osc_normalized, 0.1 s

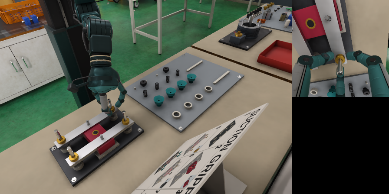R 381 -139 917, 0 0 -100, -74 67 0, 33, tips 0 -25 152, 21 12 152, -21 12 152. Base. Camera 817 -337 1350, -59 48 -66, 67 74 -6

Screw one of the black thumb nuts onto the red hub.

[-0.001, 0.000, 0.061, 0.000, 0.000, 0.000, 0.52, 0.000, 0.000, 0.000, 0.000, 0.000, 0.000, 0.000, 0.000, 0.000, 0.000, 0.000, 0.000]
